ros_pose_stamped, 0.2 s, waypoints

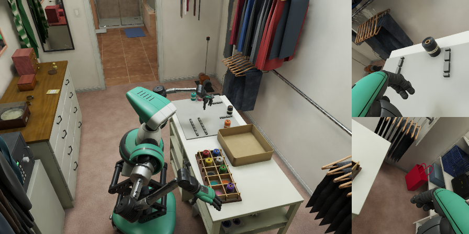R 377 -491 284, 0 0 -100, 100 0 0, 96, tips 15 -12 123, 21 106 124, 4 106 125, -13 107 122, -28 104 102. L 476 500 148, -1 0 -100, -62 -79 1, 60, tips 15 -9 124, 24 -84 125, 6 -84 126, -9 -40 66, -21 -39 59. Base. Camera 254 -1175 1293, -1 80 -60, 100 2 0
right_pose: {position: {x: 0.3775, y: -0.4910, z: 0.2844}, orientation: {x: -0.707, y: -0.707, z: 0.000, w: 0.000}}
right_gripper: {position: 0.0960}
right_thumb: {thumb_x: 0.0150, thumb_y: -0.0120, thumb_z: 0.1231}
right_index: {index_x: 0.0211, index_y: 0.1057, index_z: 0.1242}
right_middle: {middle_x: 0.0040, middle_y: 0.1063, middle_z: 0.1253}
right_ring: {ring_x: -0.0125, ring_y: 0.1067, ring_z: 0.1216}
right_little: {little_x: -0.0282, little_y: 0.1044, little_z: 0.1022}
left_pose: {position: {x: 0.4759, y: 0.4996, z: 0.1481}, orientation: {x: 0.946, y: -0.326, z: -0.005, w: 0.001}}
left_gripper: {position: 0.0598}
left_thumb: {thumb_x: 0.0153, thumb_y: -0.0093, thumb_z: 0.1242}
left_index: {index_x: 0.0241, index_y: -0.0840, index_z: 0.1255}
left_middle: {middle_x: 0.0065, middle_y: -0.0841, middle_z: 0.1257}
left_ring: {ring_x: -0.0095, ring_y: -0.0404, ring_z: 0.0656}
left_little: {little_x: -0.0214, little_y: -0.0391, little_z: 0.0594}
base: {forward: 0.0000, left: 0.0000, turn_left: 0.000}

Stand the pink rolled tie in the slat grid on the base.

right_pose: {position: {x: 0.3776, y: -0.4910, z: 0.2844}, orientation: {x: -0.707, y: -0.707, z: 0.000, w: 0.000}}
left_pose: {position: {x: 0.4702, y: 0.5591, z: 0.1484}, orientation: {x: 0.965, y: -0.263, z: -0.004, w: 0.000}}
left_gripper: {position: 0.0601}
left_thumb: {thumb_x: 0.0153, thumb_y: -0.0091, thumb_z: 0.1242}
left_index: {index_x: 0.0240, index_y: -0.0842, index_z: 0.1255}
left_middle: {middle_x: 0.0064, middle_y: -0.0843, middle_z: 0.1257}
left_ring: {ring_x: -0.0095, ring_y: -0.0404, ring_z: 0.0657}
left_little: {little_x: -0.0212, little_y: -0.0391, little_z: 0.0595}
